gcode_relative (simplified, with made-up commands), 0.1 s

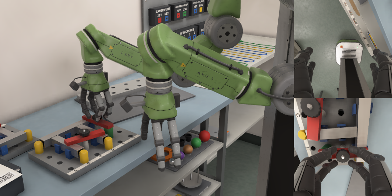R 474 -269 91, 0 0 -100, 55 -84 0, 24, tips 18 -20 147, 18 20 146, -18 19 147, -18 -20 147. L 373 109 154, 0 0 -100, 0 -100 0, 126, tips 18 74 147, 18 -74 147, -18 -74 147, -18 74 147. Base. Camera 603 868 606, -24 -90 -38, -96 26 -2

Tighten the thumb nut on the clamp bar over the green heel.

T1 G91 G1 X-0.1 Y0.5 Z0.0 A0.0 B0.0 C11.4 S22.5
